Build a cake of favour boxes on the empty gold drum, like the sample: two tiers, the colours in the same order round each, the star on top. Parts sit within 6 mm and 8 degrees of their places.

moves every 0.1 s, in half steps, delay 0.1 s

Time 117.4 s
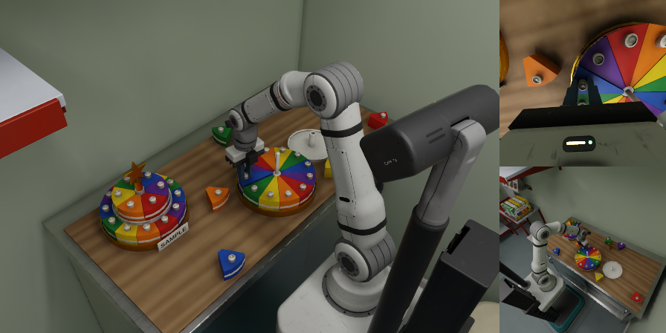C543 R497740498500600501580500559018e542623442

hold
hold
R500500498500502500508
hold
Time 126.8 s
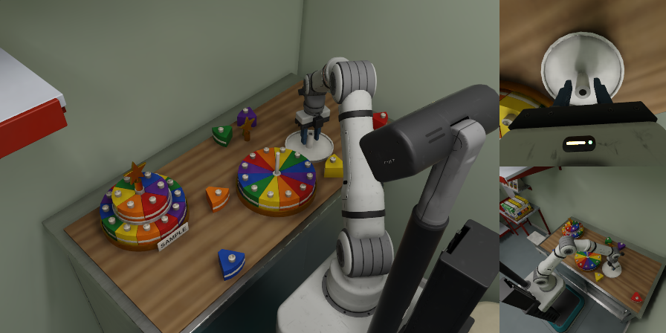C543 R554750556500600501590499544037e562641478

R500502500
R500500500500500500484
hold
hold
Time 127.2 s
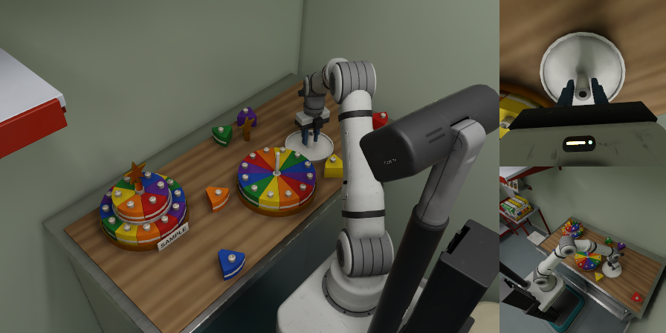C543 R554751556500600501590499544028e562641478

hold
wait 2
R500492500500500500504
R500484500
R500462500
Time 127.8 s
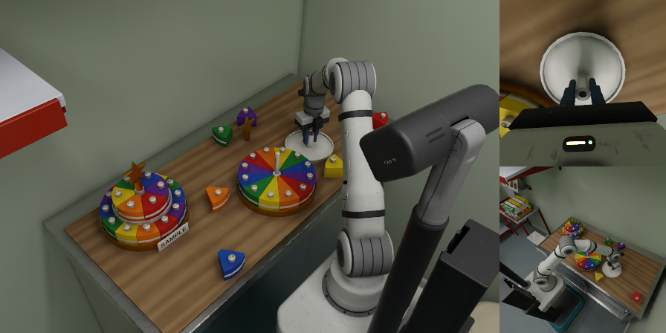C543 R554750556500600501590500544025e562641478

R499440496
R494420487
R486412476
R474412459
